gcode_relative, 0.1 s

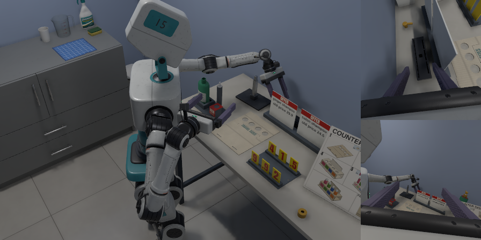R 270 -250 481, 59 81 -7, 81 -59 4, 128. L 695 264 88, 32 -49 -81, -87 -49 -4, 69. Base. Camera 115 -1384 1323, 1 78 -63, 100 -5 -4

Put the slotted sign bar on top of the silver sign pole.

T2 G91 G1 X0.2 Y-0.5 Z-3.2 A-0.9 B0.5 C0.6 S69.1
